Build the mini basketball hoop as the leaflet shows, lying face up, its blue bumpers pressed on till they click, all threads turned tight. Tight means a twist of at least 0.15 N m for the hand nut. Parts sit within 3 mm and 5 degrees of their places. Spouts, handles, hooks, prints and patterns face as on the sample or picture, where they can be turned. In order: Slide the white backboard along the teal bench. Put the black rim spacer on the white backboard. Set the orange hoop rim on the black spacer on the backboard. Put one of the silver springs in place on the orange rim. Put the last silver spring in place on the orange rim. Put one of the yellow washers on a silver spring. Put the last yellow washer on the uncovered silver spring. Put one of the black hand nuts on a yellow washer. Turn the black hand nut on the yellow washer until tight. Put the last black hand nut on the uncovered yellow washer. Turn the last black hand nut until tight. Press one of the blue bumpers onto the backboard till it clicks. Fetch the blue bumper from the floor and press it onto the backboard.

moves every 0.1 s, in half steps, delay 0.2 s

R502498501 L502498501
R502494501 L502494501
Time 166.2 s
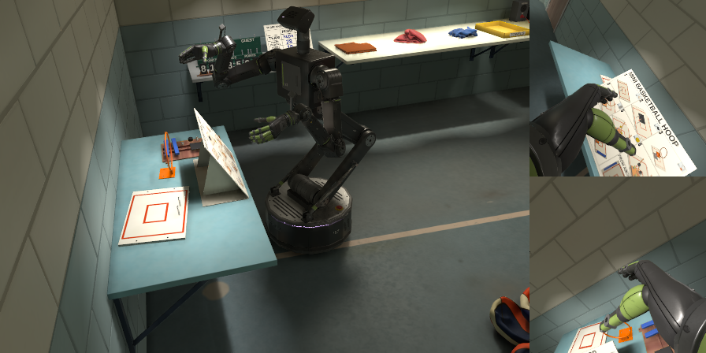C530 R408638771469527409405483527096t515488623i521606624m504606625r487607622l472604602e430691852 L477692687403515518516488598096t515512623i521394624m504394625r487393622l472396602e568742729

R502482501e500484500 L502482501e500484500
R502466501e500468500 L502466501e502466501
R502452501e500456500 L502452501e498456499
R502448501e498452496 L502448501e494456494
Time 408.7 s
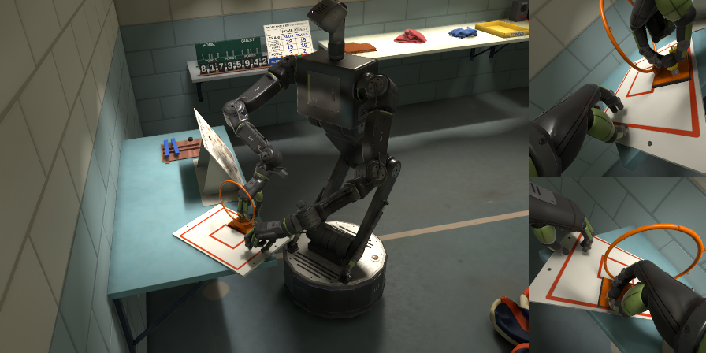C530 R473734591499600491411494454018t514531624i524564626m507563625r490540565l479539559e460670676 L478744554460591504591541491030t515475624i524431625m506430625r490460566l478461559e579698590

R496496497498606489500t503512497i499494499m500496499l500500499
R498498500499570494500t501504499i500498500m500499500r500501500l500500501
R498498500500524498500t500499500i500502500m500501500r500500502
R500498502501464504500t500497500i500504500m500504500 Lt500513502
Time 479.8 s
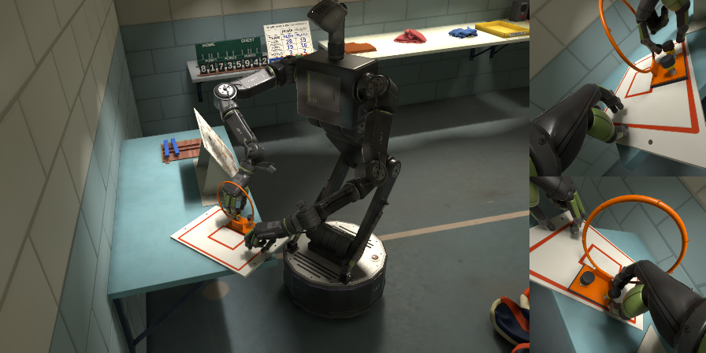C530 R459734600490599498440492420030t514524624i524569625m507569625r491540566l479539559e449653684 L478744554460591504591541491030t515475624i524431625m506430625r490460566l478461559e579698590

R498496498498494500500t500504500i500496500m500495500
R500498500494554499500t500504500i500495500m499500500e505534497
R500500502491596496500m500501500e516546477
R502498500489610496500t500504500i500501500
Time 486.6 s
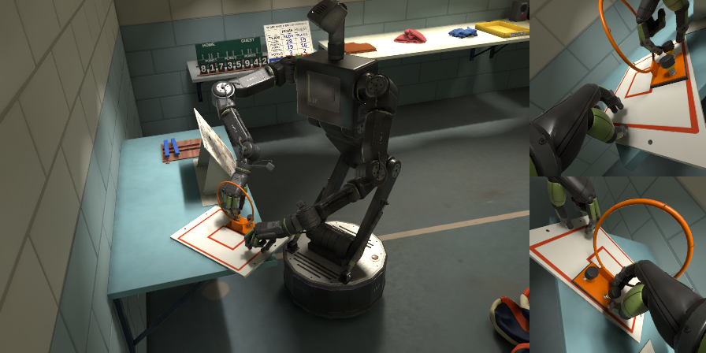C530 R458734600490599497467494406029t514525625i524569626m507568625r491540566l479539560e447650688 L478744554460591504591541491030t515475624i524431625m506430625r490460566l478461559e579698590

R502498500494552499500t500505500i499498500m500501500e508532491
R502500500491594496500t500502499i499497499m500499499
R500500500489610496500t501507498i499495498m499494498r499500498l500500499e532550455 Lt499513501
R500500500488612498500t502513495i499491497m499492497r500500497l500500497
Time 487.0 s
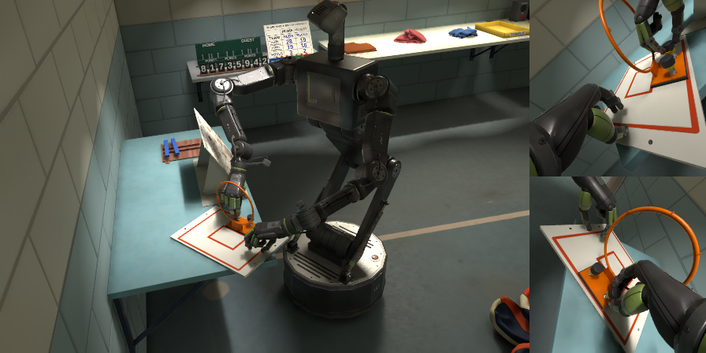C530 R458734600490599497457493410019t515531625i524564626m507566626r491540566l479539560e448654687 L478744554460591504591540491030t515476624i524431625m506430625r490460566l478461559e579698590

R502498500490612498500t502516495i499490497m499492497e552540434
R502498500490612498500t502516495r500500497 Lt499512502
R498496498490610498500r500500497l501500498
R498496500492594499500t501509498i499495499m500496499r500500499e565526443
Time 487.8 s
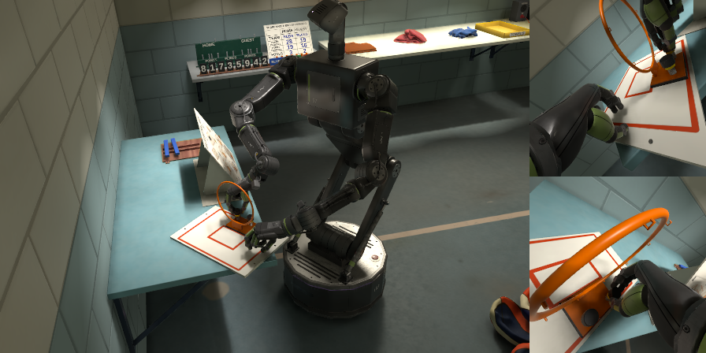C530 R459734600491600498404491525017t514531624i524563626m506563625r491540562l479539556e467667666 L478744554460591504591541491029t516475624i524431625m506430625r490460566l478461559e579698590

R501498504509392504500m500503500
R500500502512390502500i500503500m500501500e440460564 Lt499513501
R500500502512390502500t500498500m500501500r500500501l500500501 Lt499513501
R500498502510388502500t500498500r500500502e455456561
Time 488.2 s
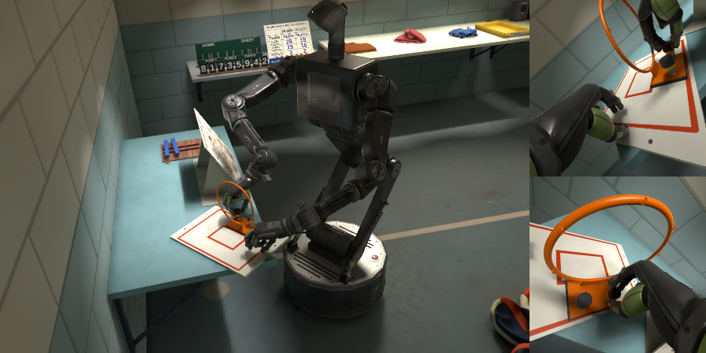C530 R459734600490599497405489469024t515528624i524567626m506567625r490540563l479539557e457662675 L478744554460591504591541491029t515475624i524431625m506430625r490460566l478461559e579698590

R500500502510388502500t500498500i499500500m501501500l500500502
R500498500508406501500t500505500i499494500m501496500e482448523 Lt499513501
R498496500504444501500t500505500
R498496498500494500500i500494500m500496500 Lt499513501
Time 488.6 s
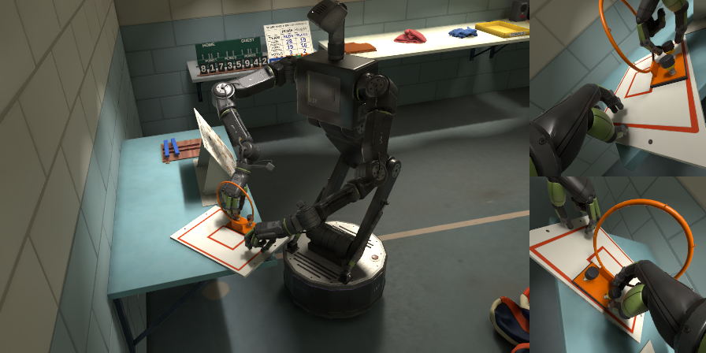C530 R459734600490599498467494406027t515526624i524569626m506568625r491540565l479539559e447650688 L478744554460591504591540491029t515475624i524431625m506430625r490460566l478461559e579698590

R502500500494552499500t500504500i500499500
R502500500491594496500t501504499i500497499e518556479
R500498500489610496500t501510497i499494498m500495498r500501498l500500498
R502498500488612498500t502515495i498490497m500492497r500500497l501500497e543542441
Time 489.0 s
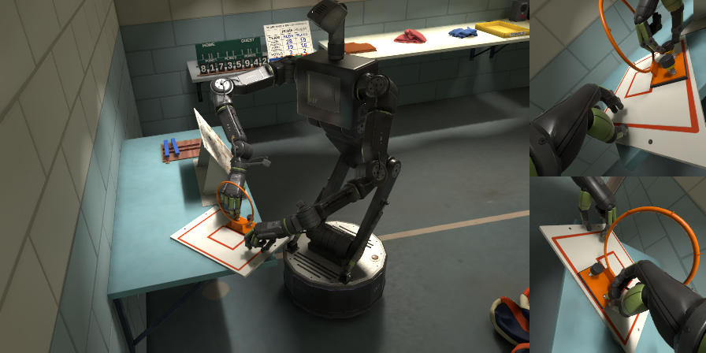C530 R458734600490599497457493410019t515531625i524564626m506565625r491540566l479539559e448655687 L478744554460591504591540491029t515475624i524431625m506430625r490460566l478461559e579698590

R502498500490612498500
R500498500490612498500t502515495i498490497m499492497r500500497l501501497
R498498498490610498500r500500497e571538429
R498496498492594499500t501509497i499494498m500496498r500500499l500500499
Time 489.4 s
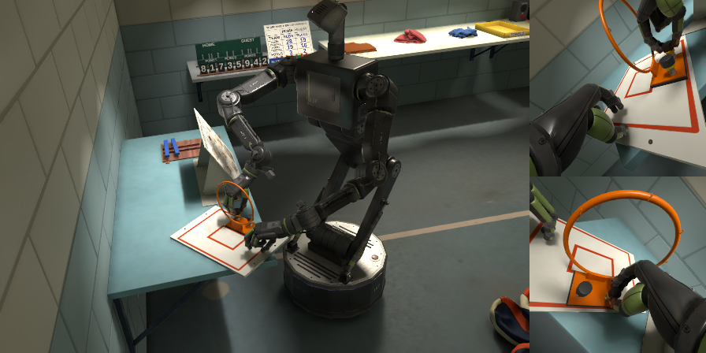C530 R459734600491600497405490471016t515532624i524563626m507564625r491540563l479539557e459665674 L478744554460591504591541491029t515475624i524431625m506430625r490460566l478461559e579698590

R500496500496556499500t500502500i500499500m501500500r500500501l500499501
R500496502498522500500t501499500i500503500m501503500r500500502
Rt501497500i500505500m500504500
Rt501497500i500505500m500504500l500500501
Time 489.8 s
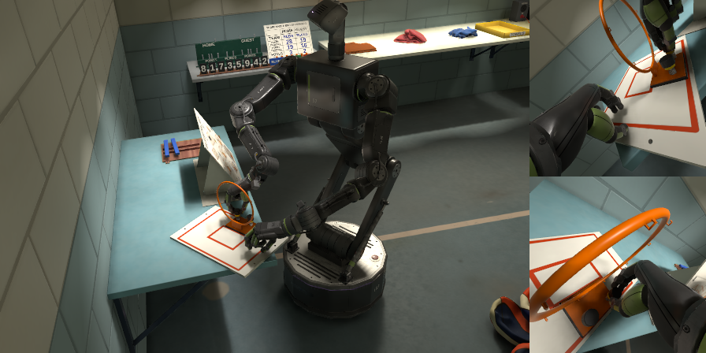C530 R459734600491600497404492527018t514531624i524563626m507564625r491540562l479539556e468668666 L478744554460591504591541491029t515475624i524431625m506430625r490460566l478461559e579698590

Ri500503500m500502500
Rt500498500i500502500m500501500r500500501l500500501
R500500500502484500500t500498500r500500502l500500502
R500500502506442503500t500498500e460482531
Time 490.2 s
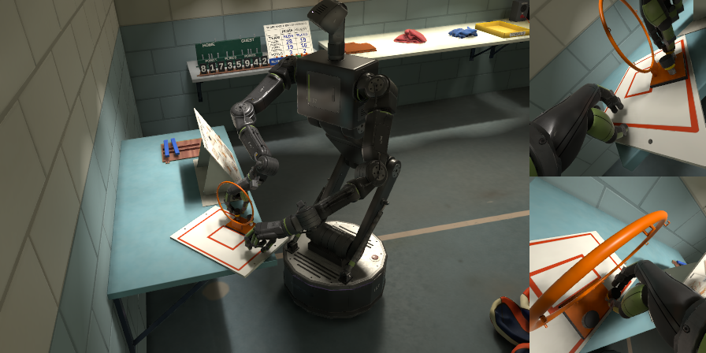C530 R459734600491600497404492527025t515528624i524568626m507568625r491540563l479539557e468668666 L478744554460591504591541491029t515475624i524431625m506430625r490460566l478461559e579698590

R499500504508406503500t500498500r499500502
R499500506510392502500l500500501e432462565
R499500504512390502500
R500498502509388504500e446456565
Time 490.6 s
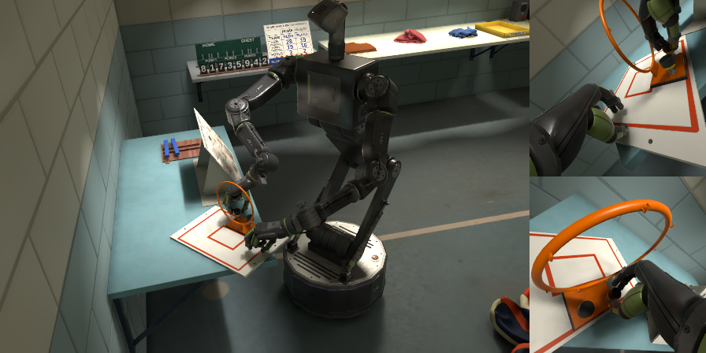C530 R459734600490599497403490479028t515526624i524569626m507568625r490540565l479539559e457663676 L478744554460591504591541491029t515475624i524431625m506430625r490460566l478461559e579698590

R500498500510390502500
R500498500510390502500e468454545
R500498500508404501500t500504501i500494500m500496501r500500501
R498496500504444501500 Lt499513502
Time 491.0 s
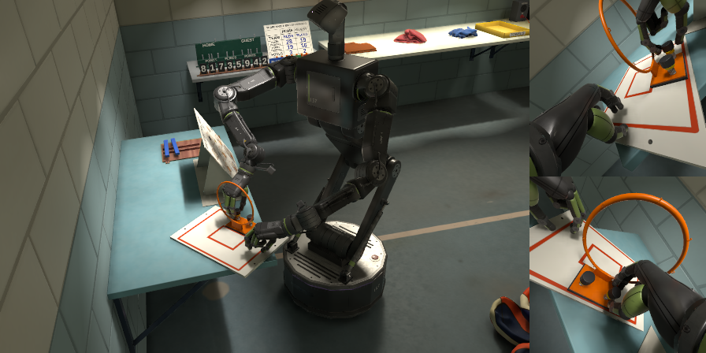C530 R458734600490599498450493414028t515526624i524569626m507568625r490540565l478539559e448653688 L478744554460591504591541491030t515475624i524431625m506430625r490460566l478461559e579698590

R500496498498496500500t500505500i500494500m500495500
R502498498494552497500t500506500i500499500m500494500e508534491
R500500500491592496500t500506500m500499500
R500498500488610498500t501506498i499496498m500496498r500501499e533548453
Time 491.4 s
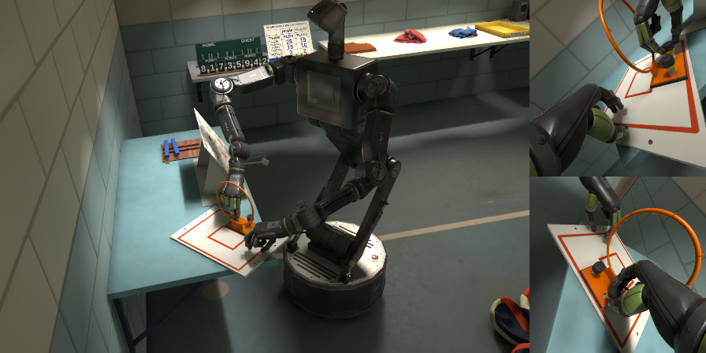C530 R458734600490599497474494404020t515529625i524564626m507564626r490540566l478539559e447652689 L478744554460591504591541491030t515475624i524431625m506430625r490460566l478461559e579698590

R502498500488612498500t502512496i499492498m499495497r500500497l501500498
R502498498490612498500t503517494i498488497m499492496e555542431
R502498498491612496500r500500497l501500497
R499496496490612498500r500500497e571534429 Lt499513501
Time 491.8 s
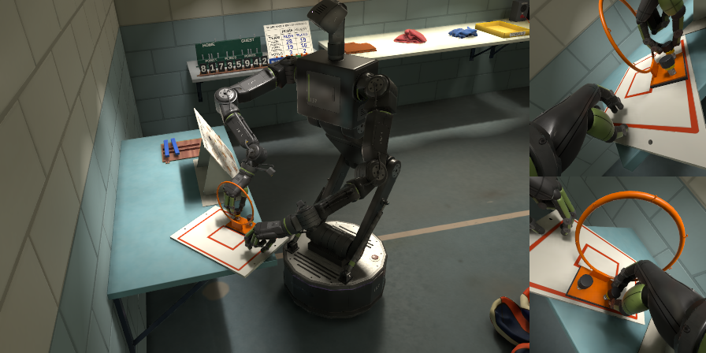C530 R458734601491599496413490451017t514531624i524564626m506562625r490540565l479539558e455662678 L478744554460591504591540491030t515475625i524431625m506430625r490460566l478461559e579698590

R498496498492598499500t502510497i499494498m500496499r500500499
R498496500496558499500t501502500i500499500m500499500r500500501l500500501
R500498500500508500500t501499500i500503500m500502500r500500502
R502498502504448503500t501497500i500505500m500504500
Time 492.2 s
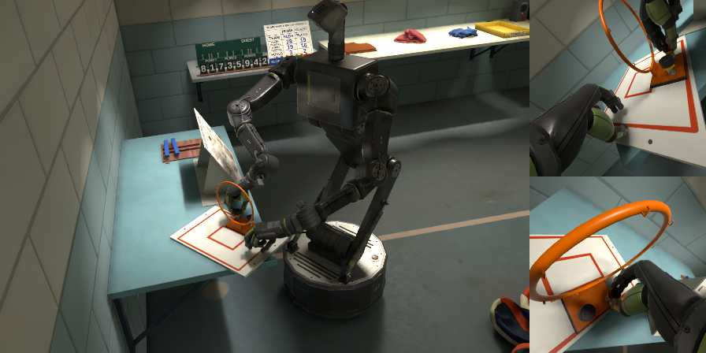C530 R459734600491600497402491517016t513531624i524563626m506561625r490540562l479539556e466668668 L478744554460591504591541491029t515475624i524431625m506430625r490460566l478461559e579698590

R501498504508408503500t501495500i500506500m500506500l500500501e438468554
R499498504509392504500t501495500i500504500m500506500r500500501l500500501 Lt499514501
R500498502509390504500m500503501r500500502l500500502e437458566
R500500502512390502500
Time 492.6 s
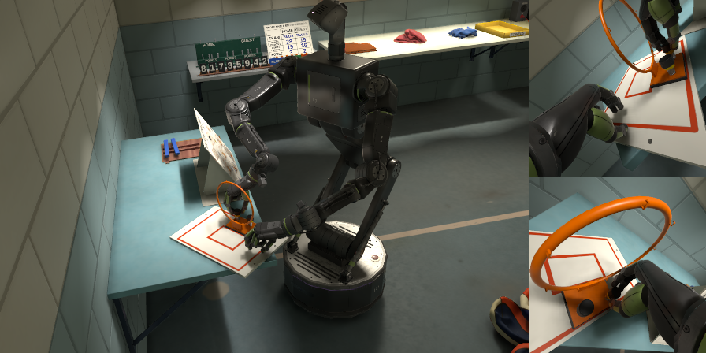C530 R459734600490599497403490479026t514527625i524568626m506566625r490540564l479539558e457663676 L478744554460591504591541491029t515475624i524431625m506430625r490460566l478461559e579697590

R500498502512390502500i500499500e455454561
R500498500510390502500
R500498500508406501500t500506500i500493500m501494500
R498496500502444500500e493466507 Lt500513501
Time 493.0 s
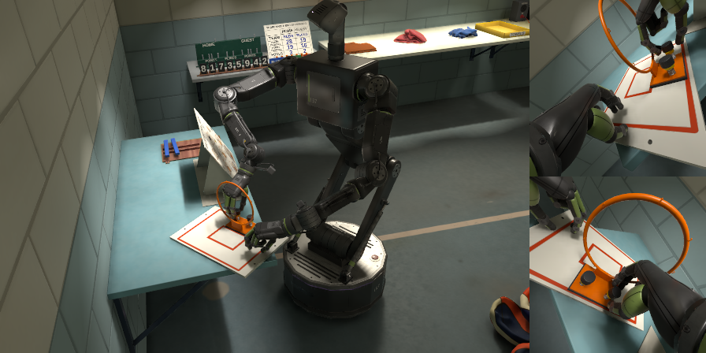C530 R458734600490599498441492419029t515525625i524569626m506569626r490540566l478539559e449656686 L478744554460591504591541491030t514475624i524431625m506430625r490460566l478461559e579698590

R498496498498494500500t500506500i500493500m500499500
R500498500494554497500t500505500i499498499m500501499
R502500500492594497500t501502499i499496499m500496499e518552477
R500500500490610498500t501508497i499494498m500492498r500501499l501500499
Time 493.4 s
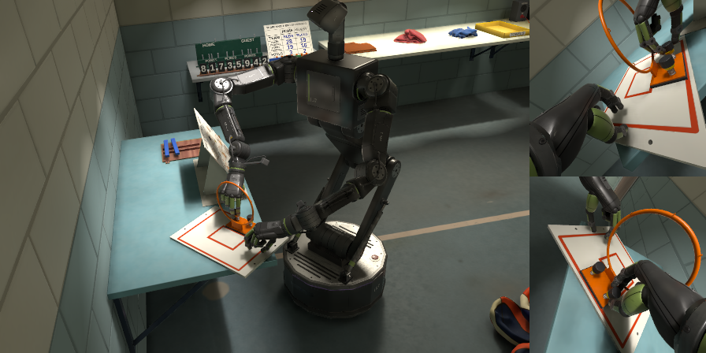C530 R458734600490599497474494404020t514530625i524564626m506565626r490540566l478539559e447653689 L478744554460591504591541491030t515476624i524431625m506430625r490460566l478461559e579697590

R500498500488612498500t502514495i498490497m499490497r500500497l501500497e543542441
R502498500488610498500t502517495i498490497m499491497
R500498500490610498500i498490497r500500497
R498498500491610496500t502516495r500500497l500500498e569534433
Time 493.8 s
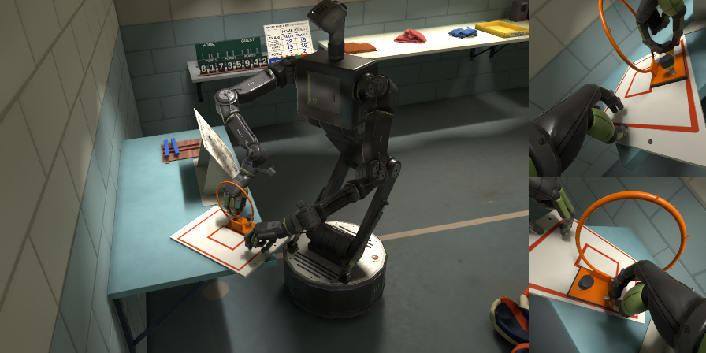C530 R458734600491599496418490443016t515532624i524563626m506563626r490540565l479539558e453661681 L478744554460591504591540491030t515475624i524431625m506430625r490460566l478461559e579698590

R498498500492594497500t501510497i499494498m500496498r500500499 Lt499512502
R500498500496556499500t500502500i500499500m500499500r500500501l500500501
R500498502500506502500t500499500i500502500m500502500
R499498504506446503500t500496500i500504500m500504500
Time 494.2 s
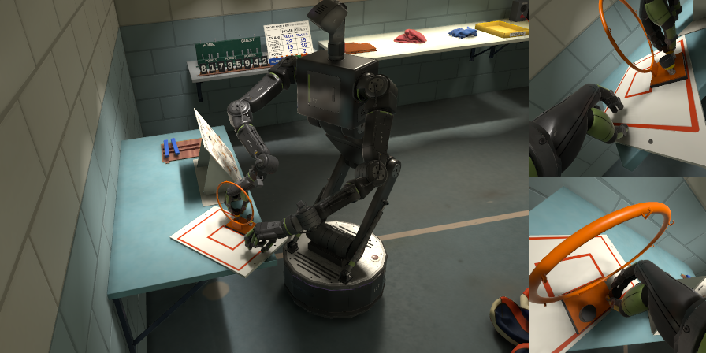C530 R459735600491600497403492522016t514531624i524562626m506563625r490540561l479539555e468669667 L478744554460591504591541491029t516475624i524431625m506430625r490460566l478461559e579698590

R501498504509406504500t501495500i500506500m500506500r500500501e435470558
R501498504510392502500t501494500i500505500r500500502l500500501
R500498502510390502500t501497500l500500502e437458568
R498498502509388504500t500499500m501500500r500500502
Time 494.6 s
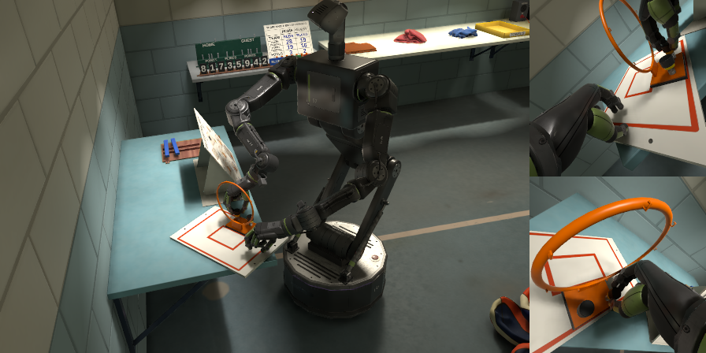C530 R459734600490599497403489479026t515527624i524567626m506568626r490540563l479539557e457664676 L478744554460591504591541491029t515475624i524431625m506430625r490460566l478461559e579698590

R500498502509388504500e455454559 Lt499513501
R502500502512390502500
R500498500508406501500t500505500i500493500m500494500l500500501
R498496500502444500500 Lt499513501
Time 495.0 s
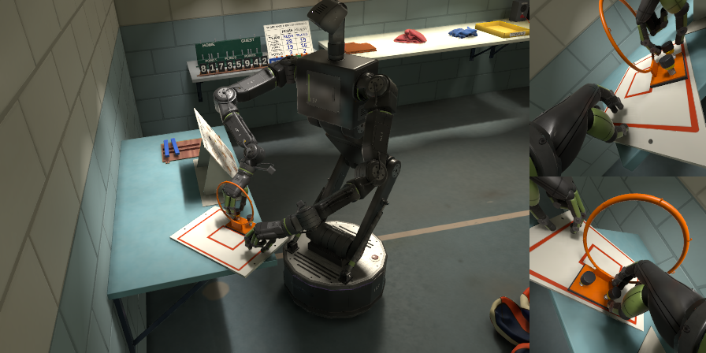C530 R458734600489599497450492414029t515525624i524569626m507569626r490540565l479539559e448654688 L478744554460591504591540491029t515475624i524431625m506430625r490460566l478461559e579698590

R498498500500494500500t500505500i500493499m500494499e500494498
R500500500496552497500t500504500i500498499m500498499e508526491
R502500500491594496500t500501500m500499499
R502498500489610496500t501505498i499496499m499496498l501500499e532552457
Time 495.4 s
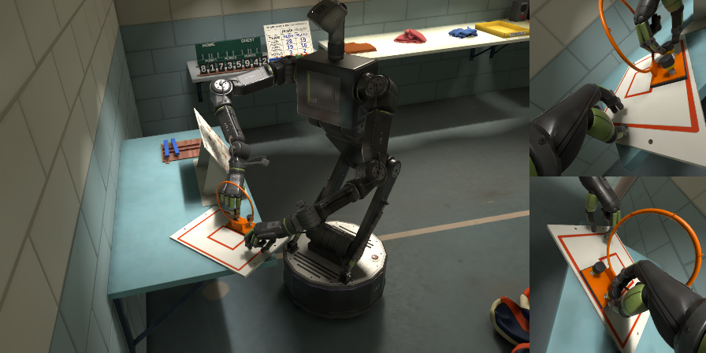C530 R458734600489599497474495404020t515529624i524564626m507564626r490540566l478539560e447653689 L478744554460591504591540491030t515475624i524431625m506430625r490460566l478461559e579697590

R502496500488612498500t501511496i498492498m499493497r500501498l501500497
R502498500490612498500t502516495i498489498m499490497r500500497e555540431
R502498500490610498500i498490497m500492497
R500498498490610498500r500500497l500500498e571534429
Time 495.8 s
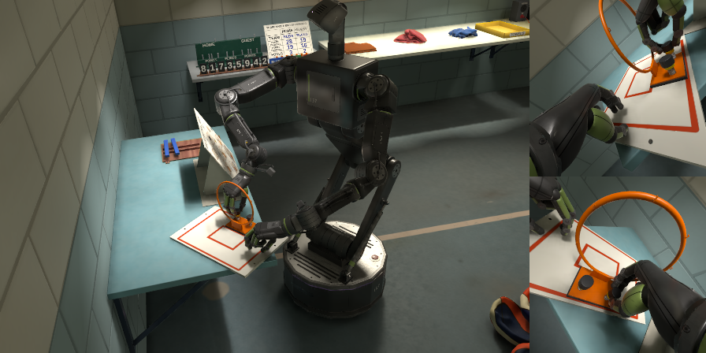C530 R458735600490599496413490452017t515531624i524563625m506563625r490540565l479539558e456664678 L478744554460591504591541491030t516475624i524431625m506430625r490460566l478461559e579698590

R500498498492594497500t501509497i499495498m500496498r500500499
R500498500496556499500t500502499i500499500m500499500r500500501l500500501 Lt498513501
R500498500500506500500t500499500i500502500m500502500
R502498502504448503500t500497500i500504500m500504500
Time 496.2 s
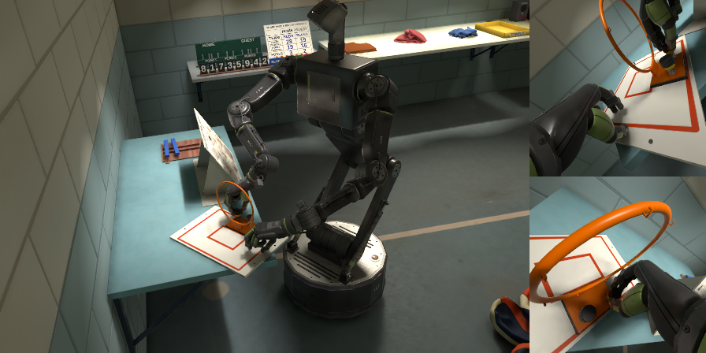C530 R459735600491600497403492522016t515531624i524562625m506562625r491540562l479540556e468669667 L478744554460591504591541491029t516475624i524431625m506430625r490460566l478461559e579698590

R501498504508406503500t500496500i500505500m500505500e435470556 Lt498513502
R499498504509390504500
R499498504512390502500t500499500i500504500e437458566
R500498502512390502500t500499500i500502500m500501500r500500501l500500501
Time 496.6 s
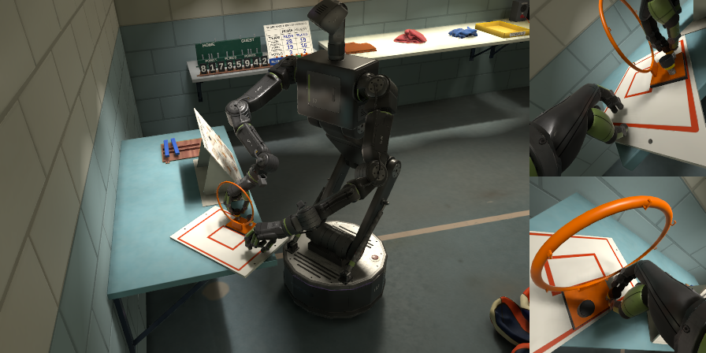C530 R459734600490599497401490489023t515528624i524566626m506566625r491540564l479539557e461667673 L478744554460591504591541491029t515475624i524431625m506430625r490460566l478461559e579698590

R498498500510388502500r500500502e455456559
R500500502510388502500m500501500l500500502
R500498502508404501500t500503501i500494500m500496501
R498496500504444501500m500496501e490464510
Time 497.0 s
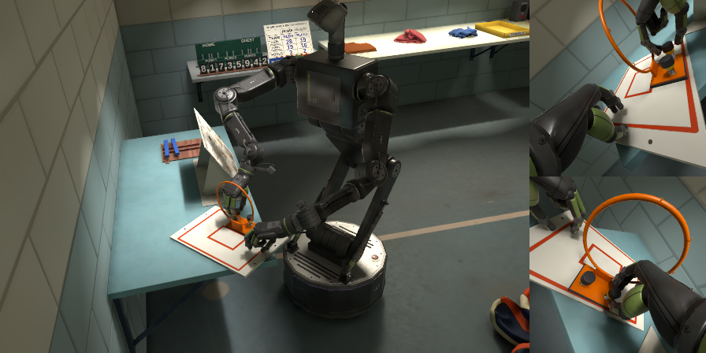C530 R458735600490599498450493414028t515526624i524569626m506568625r491540565l479539558e448655689 L478744554460591504591541491029t515475624i524431625m506430625r490460566l478461559e579698590

R498496498498496500500t500504501i500493500m500495500 Lt499512501
R500500498494552499500t500505500i499499499m500493499e507530495
R500498500491594496500t500506499m500499499
R500498500489610496500t500504499e535552453
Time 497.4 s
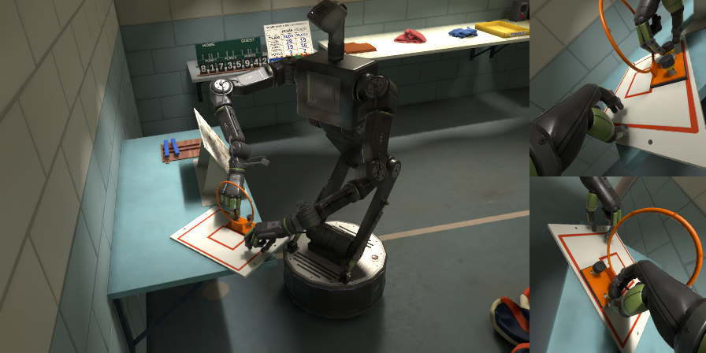C530 R458734600490599497474494404020t515529625i524564626m506565626r491540565l479539559e447654689 L478744554460591504591540491029t515475624i524431625m506430625r490460566l478461559e579698590

R502500500488612498500t501506498i499493499m500497499
R502498498490612498500t502512497i499489498m500493498r500501498l500500498e555540431
R502498498490612498500t504518494i499488497m500491496r500500497l501500497
R501498496490612498500m500493497 Lt500513501
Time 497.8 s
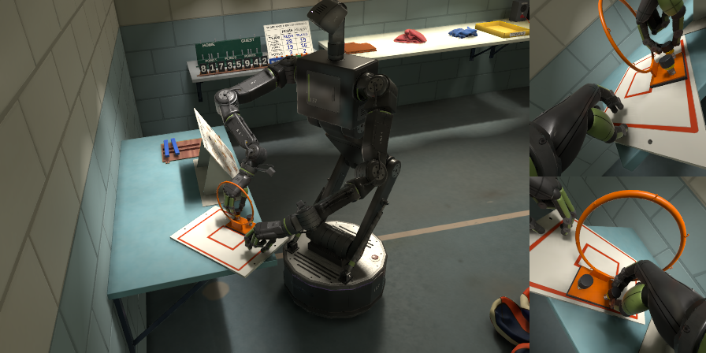C530 R458735601490599496413490451017t513531624i524564625m506563625r491540565l479539559e456664679 L478744554460591504591540491029t515475624i524431625m506430625r490460566l478461559e579698590

R501498496492596499500t503511497i499494498m500496498r500500499l500500499e570526439
R500498498494558499500t501501500i499500500m500500501r500500502l500500501
R500496500498524500500t501498500i499503500m500503501r500500502
Rt501496500i500505500m500505500l500500502
